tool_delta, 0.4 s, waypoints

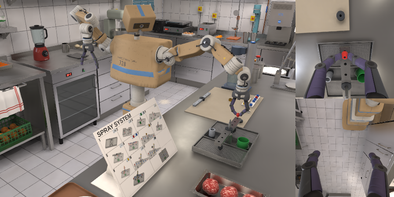R -385 485 1667, 0 100 0, 83 0 -56, 126, tips 0 -74 146, 0 74 147. L 514 645 1285, 6 99 9, 82 0 -57, 12, tips 0 14 145, 0 -14 146. Base. Camera 774, 0 40 92, 100 -1 0

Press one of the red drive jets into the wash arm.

R500500500500500500500 L499499515500500499488t500474486i500538476 B500500500
